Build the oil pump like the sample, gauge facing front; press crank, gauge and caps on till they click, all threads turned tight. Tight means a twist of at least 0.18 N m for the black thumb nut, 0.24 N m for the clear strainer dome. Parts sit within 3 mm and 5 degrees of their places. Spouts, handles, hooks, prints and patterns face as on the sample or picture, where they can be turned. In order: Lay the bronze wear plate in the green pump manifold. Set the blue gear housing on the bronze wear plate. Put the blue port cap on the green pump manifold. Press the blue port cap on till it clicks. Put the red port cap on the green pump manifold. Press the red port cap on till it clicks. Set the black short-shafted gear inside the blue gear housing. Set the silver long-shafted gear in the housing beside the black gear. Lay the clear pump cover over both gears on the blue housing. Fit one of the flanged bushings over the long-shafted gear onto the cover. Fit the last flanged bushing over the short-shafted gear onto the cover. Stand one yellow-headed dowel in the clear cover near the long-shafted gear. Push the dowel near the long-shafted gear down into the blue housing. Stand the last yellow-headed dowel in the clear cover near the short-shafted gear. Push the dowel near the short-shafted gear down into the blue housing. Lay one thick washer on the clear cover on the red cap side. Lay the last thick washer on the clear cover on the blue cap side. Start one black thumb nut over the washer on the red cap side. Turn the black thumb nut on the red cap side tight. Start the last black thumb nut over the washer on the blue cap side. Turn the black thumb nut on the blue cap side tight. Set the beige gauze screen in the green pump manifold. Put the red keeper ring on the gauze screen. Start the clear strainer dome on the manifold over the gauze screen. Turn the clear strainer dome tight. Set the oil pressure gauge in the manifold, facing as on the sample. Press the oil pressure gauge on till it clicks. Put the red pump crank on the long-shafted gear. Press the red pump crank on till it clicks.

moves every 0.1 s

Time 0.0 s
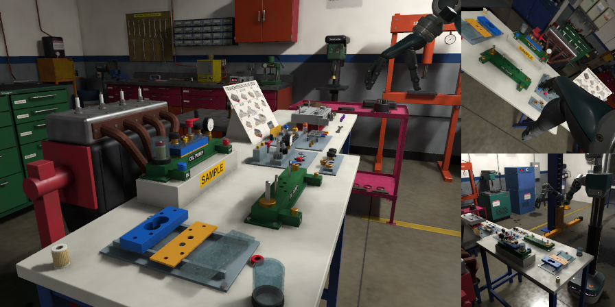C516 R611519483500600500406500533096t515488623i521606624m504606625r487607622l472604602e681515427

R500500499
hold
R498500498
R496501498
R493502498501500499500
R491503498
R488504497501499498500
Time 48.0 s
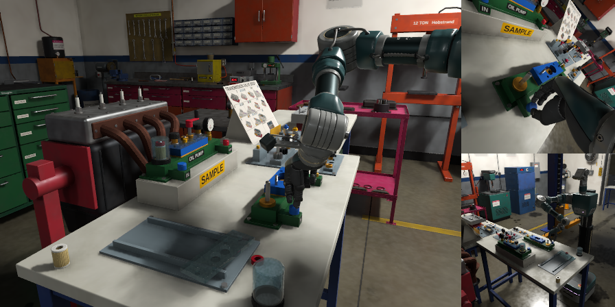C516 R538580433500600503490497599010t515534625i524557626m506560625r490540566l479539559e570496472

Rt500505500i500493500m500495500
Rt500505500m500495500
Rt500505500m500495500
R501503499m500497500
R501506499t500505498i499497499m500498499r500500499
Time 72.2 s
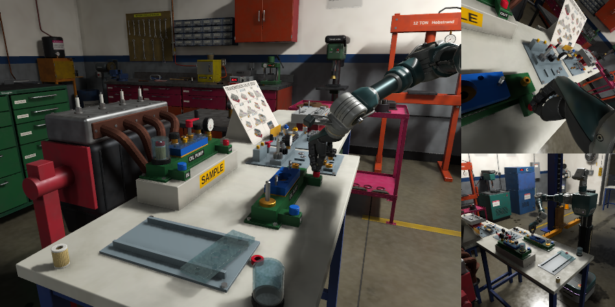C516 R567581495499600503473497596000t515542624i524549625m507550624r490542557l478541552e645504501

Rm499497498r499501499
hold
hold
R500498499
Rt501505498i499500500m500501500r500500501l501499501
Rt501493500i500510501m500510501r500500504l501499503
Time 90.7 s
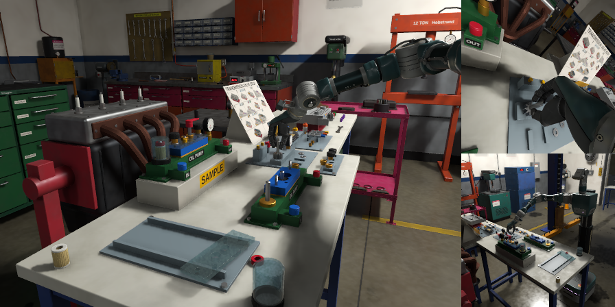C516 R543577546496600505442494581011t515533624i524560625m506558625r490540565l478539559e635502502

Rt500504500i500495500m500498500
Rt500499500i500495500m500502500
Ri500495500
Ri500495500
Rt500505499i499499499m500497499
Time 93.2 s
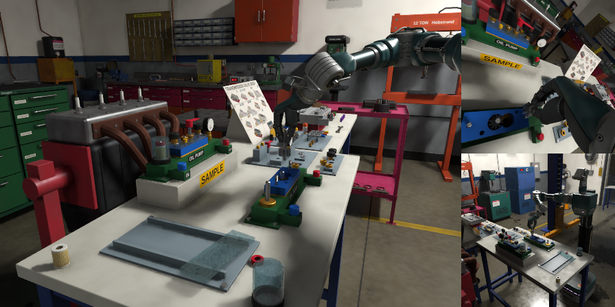C516 R539556485497600505443494582004t515536624i523553625m507556625r490542557l478541552e626494501

R499512471t499507498i500498500l500500499
R500513485
R501511494500501500500
R501506497m499495498
R500502498
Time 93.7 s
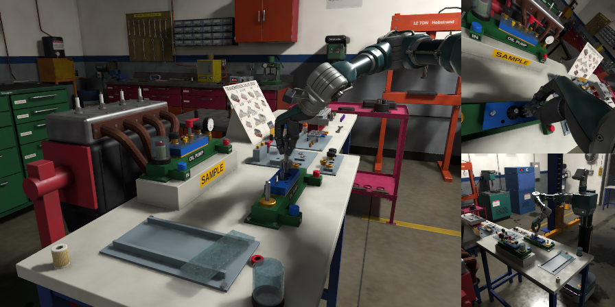C516 R539562475497600505444495583004t515536624i524553625m507557625r490542557l478541551e619496500

hold
hold
hold
hold
hold
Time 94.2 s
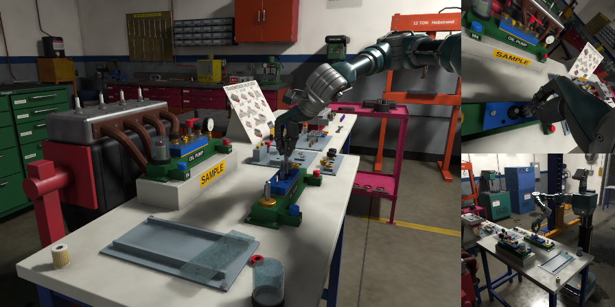C516 R539562474497600505444495583004t515536624i524553625m506556625r490542557l478541551e619497500

R500500500500495501500
R500501500500491502500
R501505500500493501500
R501508499
R500509499
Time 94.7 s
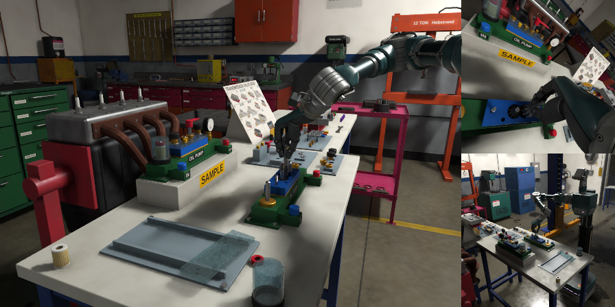C516 R539565475496600504437494578004t515536624i524553625m506556625r490542557l478541551e622498501

R500507499
R501505498
R501505498
R500506498
R500507499
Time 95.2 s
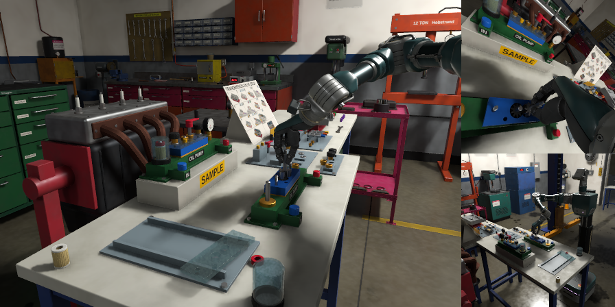C516 R539569475496600504437494578004t515536624i524553625m506556625r490542557l478541551e621499501

R501507499
R501507499
R501506499
R500503499
R500501498
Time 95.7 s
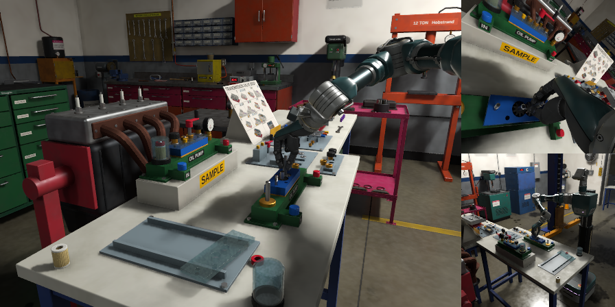C516 R539572475496600504437494578004t515536624i524553625m506556625r490542557l478541551e621501500

hold
R501500499
hold
Rt499505498
Rt500502500i500499500m500499500
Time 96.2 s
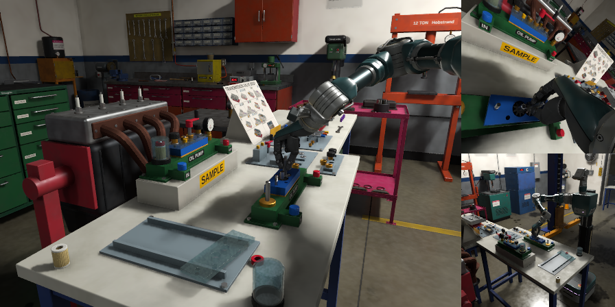C516 R539572475496600504437494578004t515536624i524553625m506556625r490542557l478541551e621501500

Rt500499500i500501500m500501500
R500499499t500499500i500502500m500502500
Rt500498500i500503500m500502500
Rt500498500i500503500m500503500
R501497499t500495500i500508500m500506500r500499501l500499501
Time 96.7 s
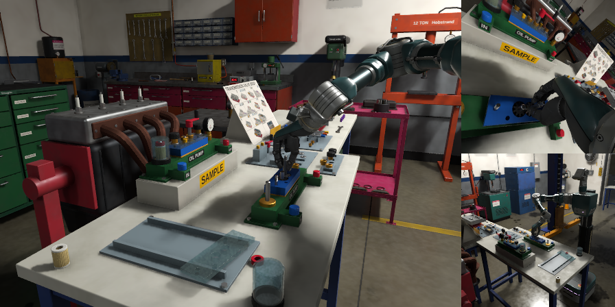C516 R539572475496600504437494578010t515533624i524556625m506559625r490542557l478541551e621501500

R501490498t500489500i500514500m500511500r500499504l501499504
R500482498t500485500i500518500m500515500l500499503
R500474498t500483500i500519500m500517500l501499506e506487501
R500472497t500482500i500518500m500518500r501498504
R494476486500498500500i500513500m500513500l501499504
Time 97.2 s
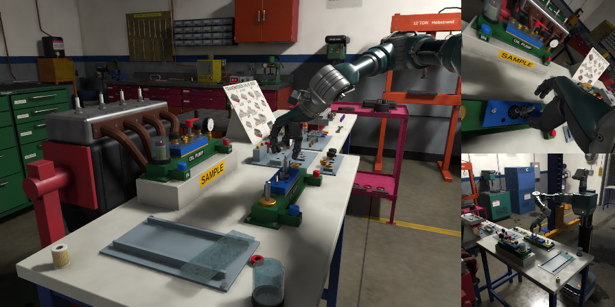C516 R539562474495600504437494578057t515511625i524582625m506583625r490540562l478539558e622497501

R487484474500496499500i500508500r500499503
R480495460499495499500r500500502
R476505452499496499500
R475510448500496499500r500500502e448502483
R475511447500495499500e447502478
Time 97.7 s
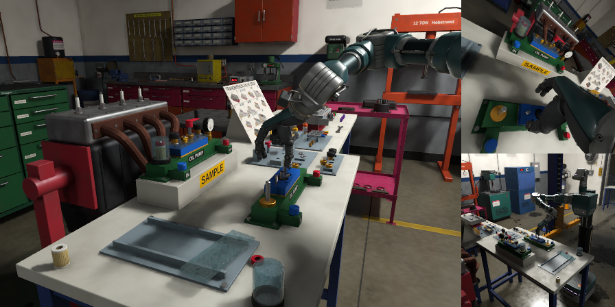C516 R528561455497600503432496573067t515506625i524587625m506587625r490540565l479539559e602496495

R476510448500495499500
R475509447499495500500
R476511448499495499500
R475510448499495499500
R475510448499495500500
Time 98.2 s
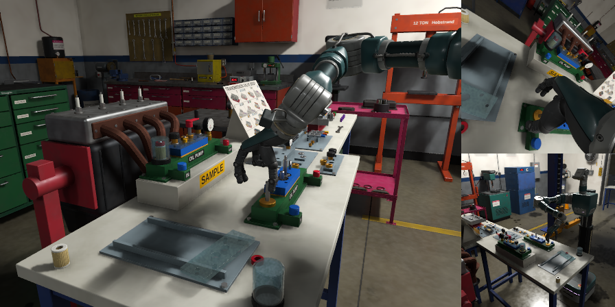C516 R514567426499600502425498566067t515506625i524588625m506587625r490540566l479539559e577499479

R475510448499495500500
R476510448500495499500
R476510449500495499500
R477509453499496500500
R481510459499496500500
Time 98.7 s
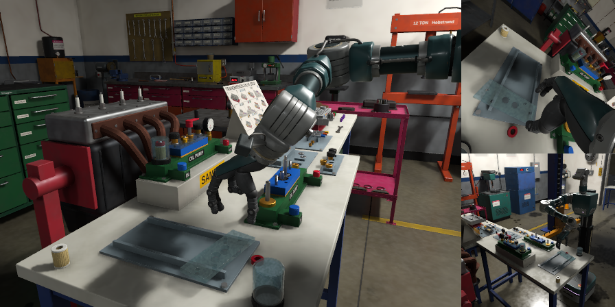C516 R501573400500600501420500560067t515506625i524588625m506587625r490540566l479539559e561504458

R487511472
R493512484500498500500
R497509494
R500505498499499501500
hold
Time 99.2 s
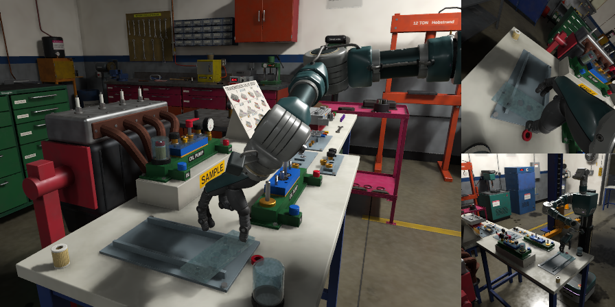C516 R498577394500600500418500557067t515506625i524588625m506587625r490540566l479539559e557508450

hold
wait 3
R501500500
hold
hold
hold
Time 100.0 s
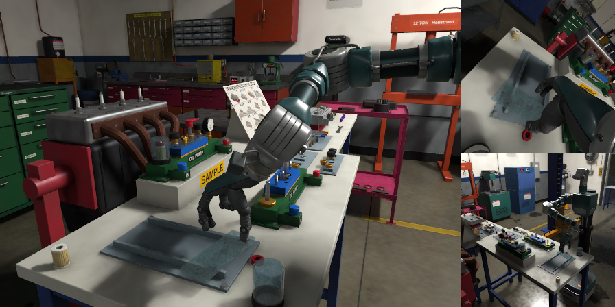C516 R498577394500600500418500557067t515506625i524588625m506587625r490540566l479539559e557508451

R499506500
R498513500
R498518500501500500500
R499519499
R500516499
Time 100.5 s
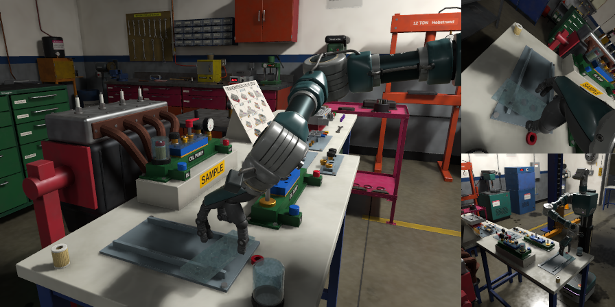C516 R497585395500600500418500557067t515506625i524588625m506587625r490540566l479539559e557511450

R500512499
R500507499
R501504499
hold
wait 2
Rt500505500i500494500m500495500
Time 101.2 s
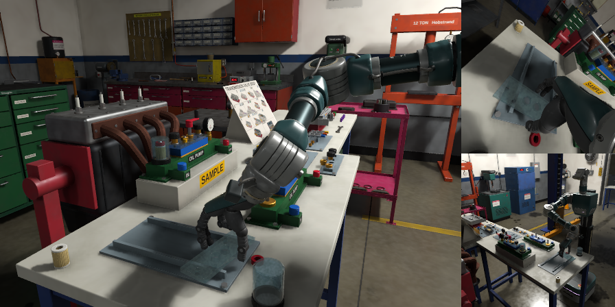C516 R497588395500600500418500557067t515506625i524588625m506587625r490540566l479539559e557513449

hold
Rm500495500
Rt500504500i500495500m500495500
Rt500504500i500495500m500495500
Rt500504500i500495500m500495500
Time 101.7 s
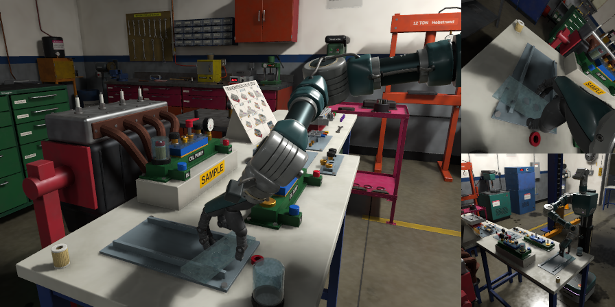C516 R497588395500600500418500557054t515511625i524580625m506580625r490540566l479539559e557513449

Ri500499500m500499500
Rt501511499i500497500m500497499r500501498l500500498
Rt501518498i499494499m500494498r500500497l501500497
Rt501518498i499492499m500493498r500500497
R500496499t501518498i499490499m500490498r500500497l501501497
R500488499r500500497
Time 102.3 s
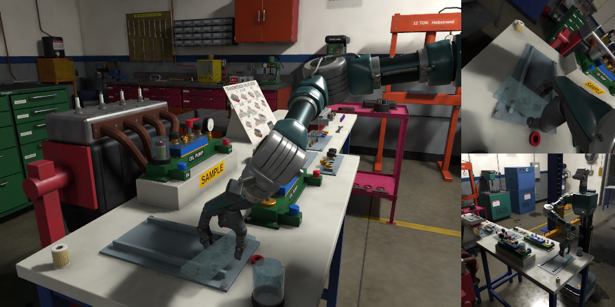C516 R497588395500600500418500557052t515513625i524579625m506579625r490540563l479539556e557513449

R501474501500499500500r500500497l500500498
R503460504500498500500r500500497l500500498
R508457513500497500500
R515464527500497500500t501519497r500501497l500501498
R521474540500497500500
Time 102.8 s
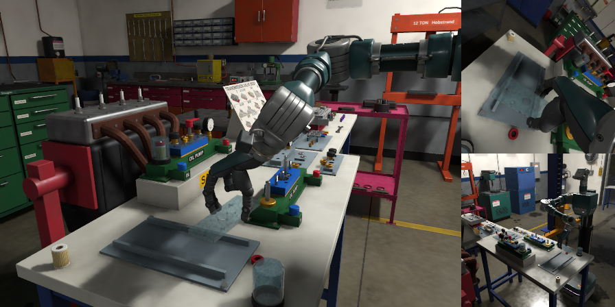C516 R500571400500600500416500554051t515513625i524579625m506579625r491540559l479540553e560502458

R524482546500497500500
R525488547500497499500r499501499l500501499e535493545
R525492546500497499500e538495542
R525493546500497500500
R525492546r500501499
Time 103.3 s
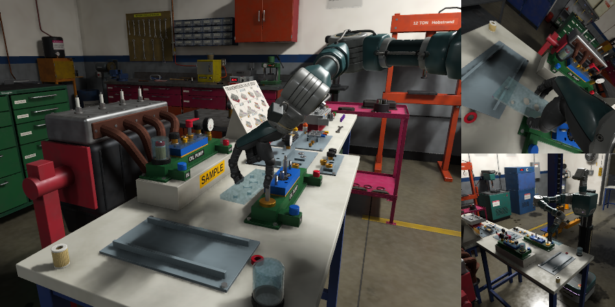C516 R514564428500600500413500549051t515513625i524579625m506579625r490541557l478541551e579497481

R526492547501498500500
R526493546500497499500
R525493546500497499500
R525492547500498500500
R525492547500498500500
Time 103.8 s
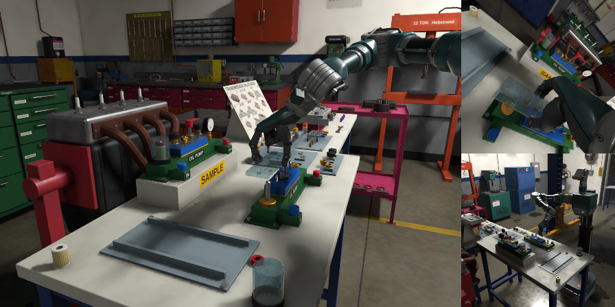C516 R527560453500600500411500546051t515513625i524579625m506579625r490542556l478541551e606495496

R525492546500497500500
R523493543
R521495538501498500500
R516500528501498500500
R510505517
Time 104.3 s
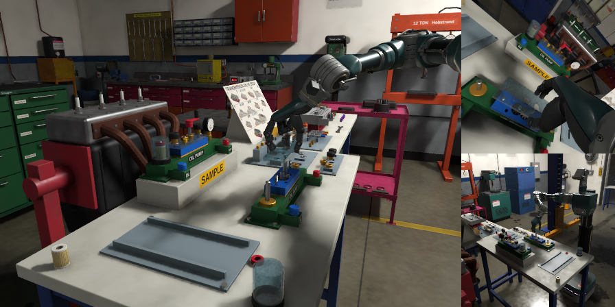C516 R538559473500600500409500542051t515513625i524579625m506579625r490542556l478541551e631496501

R505507507
R501505502
R500503499e501499500
R500501499500499500500e501498500
Re502499500
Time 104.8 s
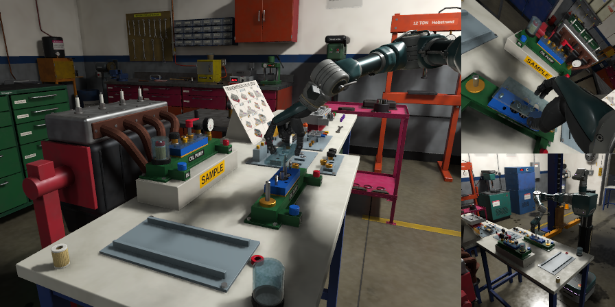C516 R538561474500600500409500541051t515513625i524579625m506579625r490542556l478541551e633496501

hold
R501499498
hold
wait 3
R501501499498500501500
R501503500496500502500
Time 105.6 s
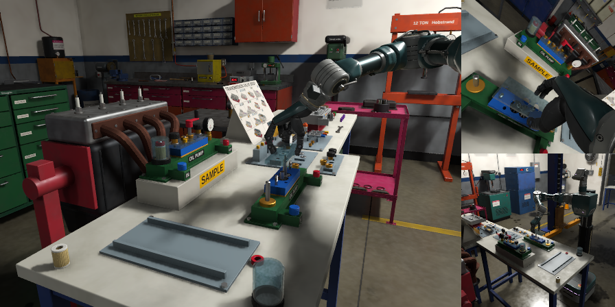C516 R538561474500600500409500541051t515513625i524579625m506579625r490542556l478541551e634496501

R501507500
R501511498
R501516497
R500517498
R500512499
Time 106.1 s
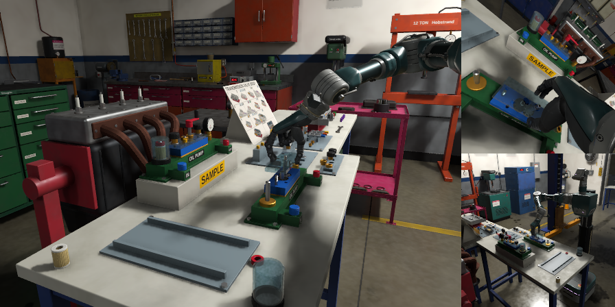C516 R538567474499600497409500541051t515513625i524579625m506579625r490542556l478541551e634499502

R501506499
R501503499
R501503498
R500506498
R500509499
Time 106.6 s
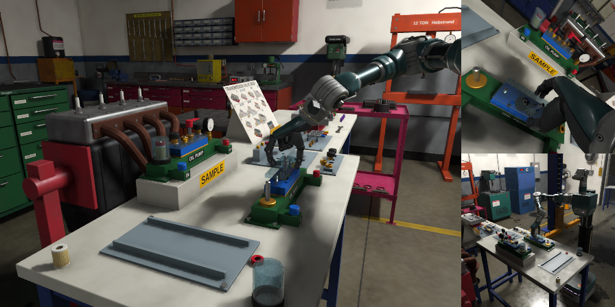C516 R538571474499600497409500541051t515513625i524579625m506579625r490542556l478541551e633500502

R500512499
R501512498
R501509498
R501505499
hold
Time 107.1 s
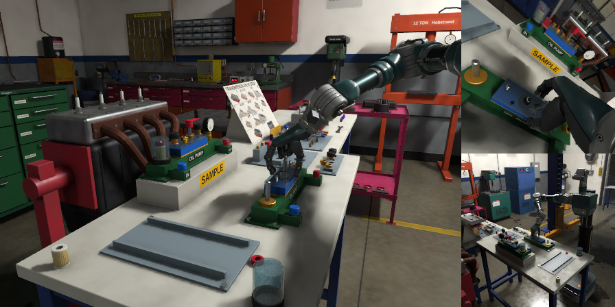C516 R538577474499600497409500541051t515513625i524579625m506579625r490542556l478541551e632502501

hold
Rt500514498i500493499m500493499r500501500
Rt500505500i500498500m500498500
R500499499t500499500i500501500m500501500r500499500
Rt500499500i500501500m500501500r500499500
Rt500498500i500502500m500502500
R501497498t500498500i500503500m500502500
R501491498t500496500i500505500m500505500r500500501l500499501
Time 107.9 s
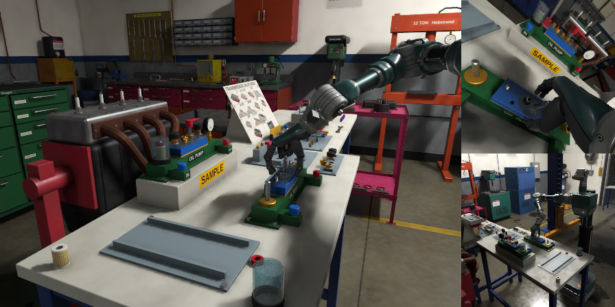C516 R538576474499600497409500541058t515509625i524582626m506582625r490542556l478541551e632502502

R501483500t500497500r500499502l500499504
R507476506500502500500r500499506l500499503
R514474514500503500500r500499504l501499506
R525484524501504500500r500500503e537494497
R533497533501504500500r500500502l501499504
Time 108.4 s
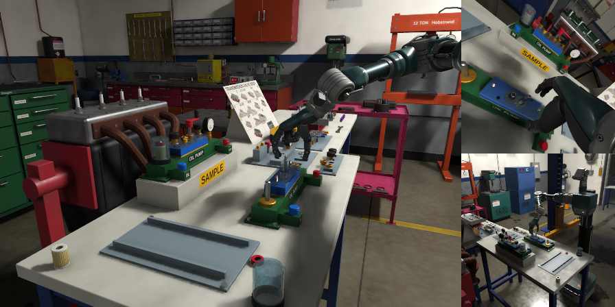C516 R546567482498600498411500545064t515507625i524586625m506586625r490540562l479539558e642499501

R536504538501503500500t500501500r500500502l500500502
R536506539501503500500r500500502
R536506538501503500500r500500502
R537506537501504500500r500500502
R537506538501504500500
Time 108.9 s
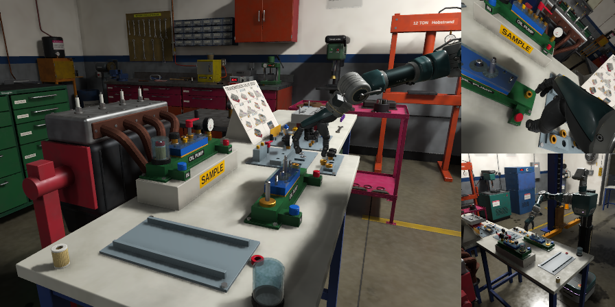C516 R565570503498600499414499550063t515508625i524586625m506586625r490540565l479539559e665501496

R536506538501503500500
R536506538501503499500e528505484
R535506536501503499500
R531506532501503500500
R526507526501503500500
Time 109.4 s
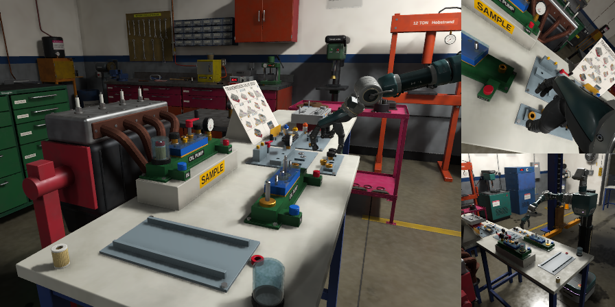C516 R582574522499600500416499555063t515508625i524586626m506586625r490540566l479539559e679503489

R517508517501503500500
R509510508
R504508502
R501505499
hold
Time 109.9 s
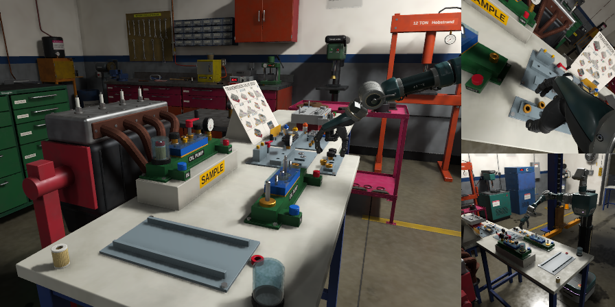C516 R586578526499600501417498556063t515508625i524586625m506586625r490540566l479539559e681503488

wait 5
R500499498
hold
hold
hold
Rt500505500i500495500m500494500
Rt500511500i500489500m500489500
Rt500511500i500488500m500488500
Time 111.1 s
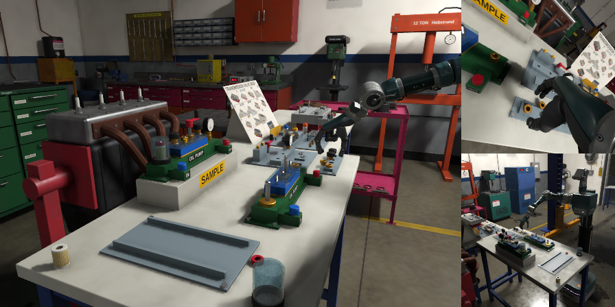C516 R585578526499600501417498556049t515514625i524578626m506578625r490540566l479539559e681503488

Rt500511500i500490500m500493500
Rt500503500m500495500
Rt500503500m500497500
Ri500498500m500499500
Rt500506499i499496499m500497499r500500499l500500499
R500503498t500501500i500499500m500499500r500500501l500499500
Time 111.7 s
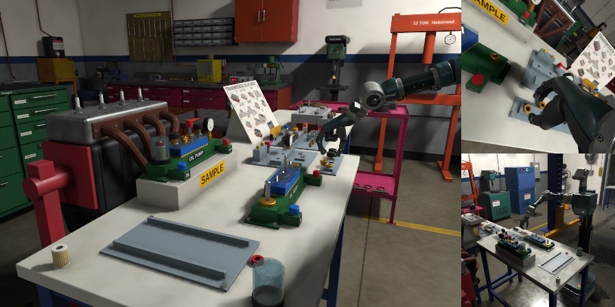C516 R586578526499600501417498556033t515522624i524569625m506571625r490540565l479539559e681503488

R499508498t500501500i500501500
R499514499501500500500l500500501
R499518499
R500518499
R500514498
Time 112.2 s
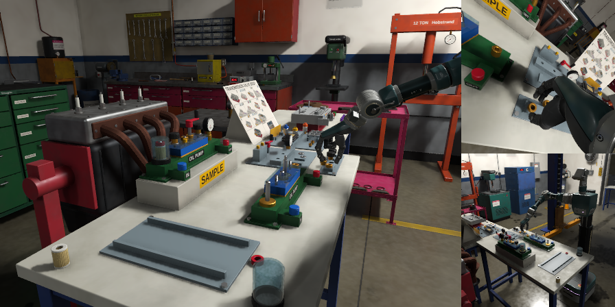C516 R585585526499600501417498556032t515523624i524570625m506570625r490540566l478539560e678502490

R500509498
R500505498
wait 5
R500499499
hold
hold
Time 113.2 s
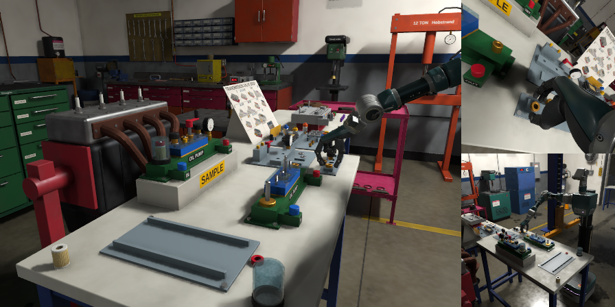C516 R585588526499600501417498556032t515523624i524570625m506570625r490540566l478539560e677502490

hold
Rt500506500i500495500m500495500
hold
Ri500495500m500495500
Rt500505500i500495500m500495500
Rt500504500i500495500m500495500
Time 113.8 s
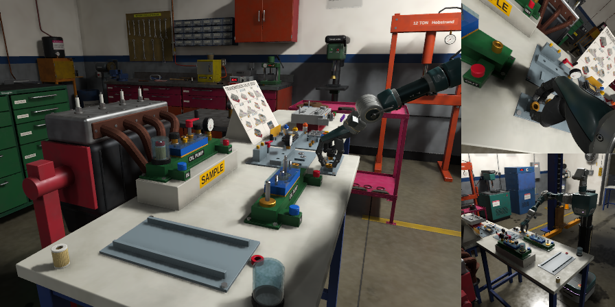C516 R585588526499600501417498556019t515530625i524564626m506564626r490540566l478539560e677502490

Rt500504500i500495500m500495500
Rt500499500i500494500m500500499
Ri500496500m500501499
Rt500507498i499499499m500497499r500500499l501500499
Rt501509498m500496499r500500497l501500497
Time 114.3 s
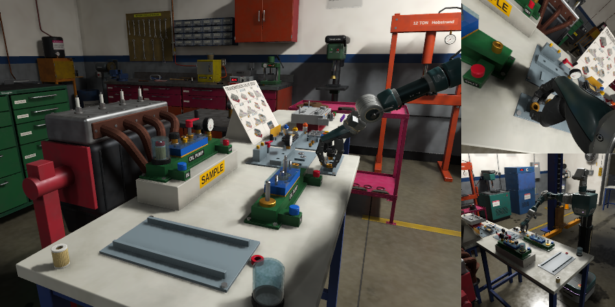C516 R585588526499600501417498556017t515530625i524560626m506563625r490540566l479539559e677502490

R501496498t501508498
R501489498i500498499r500500497
R495481494t500505499r500500497l500501498
R487476485
R478474474
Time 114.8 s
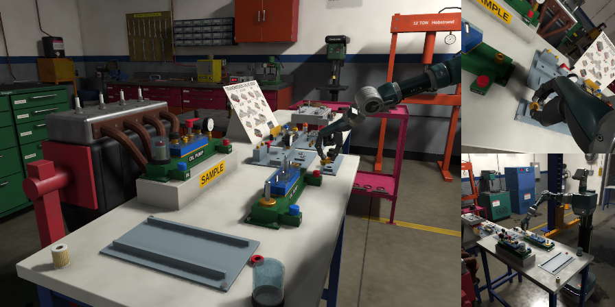C516 R582580522499600501418498557016t515531625i524561625m506563625r490540562l479540556e678502490

R471476466
R466479462
R465481462
R466481462
R467480461t500506499m500496499r499501499l500500499
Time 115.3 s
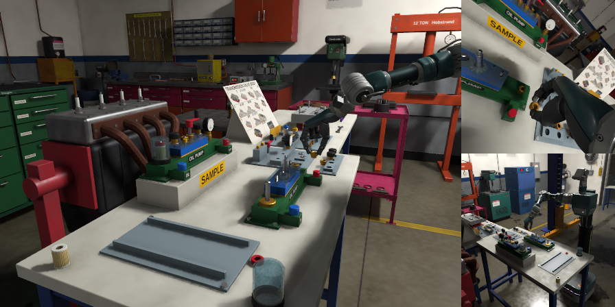C516 R565569503499600502418498557016t515531625i524561625m506563625r490540561l479540556e668501495

R467479461t500507498
R466480461r500501498
R466480462
R466480461i499497499m500495498l500500499
R469482464
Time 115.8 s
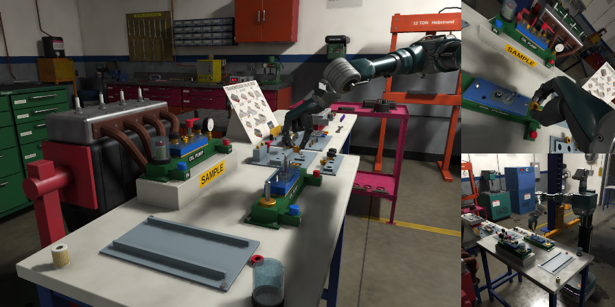C516 R547559484498600502418498557015t515531624i524561625m507562626r490541559l478540554e647500501

R473485468e459480502
R480491476
R487498484t500506499i500498500m499496499
R495506490t500505499
R498505496
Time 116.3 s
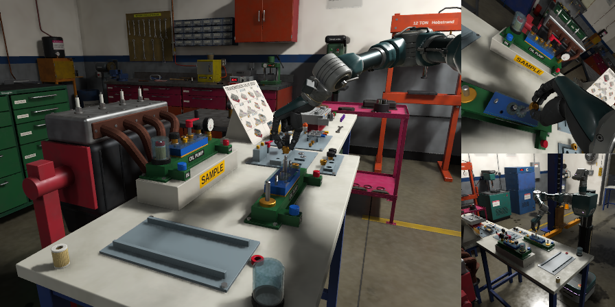C516 R539557475499600502418498557015t515531625i524561625m506562626r490541559l478540554e631494501

R500502499m500497498r500500501l501500501
hold
hold
hold
hold
hold
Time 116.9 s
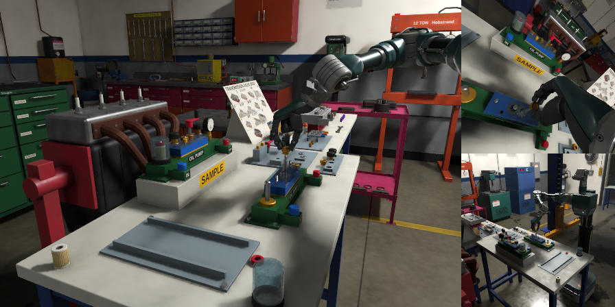C516 R539558475498600501417498556015t515531625i524560625m506562625r490541560l479540555e631494501

R501502499
R501505499
R500506499
R500505499
R500507499
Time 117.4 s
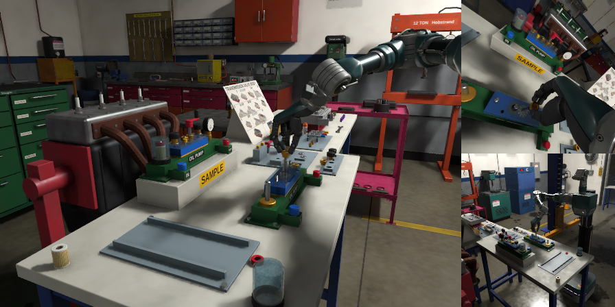C516 R539561475499600501417498556015t515531625i524560625m506562625r490541560l479540555e631495501

R501509498
R501512498
R501514498
R500514499
R501514499
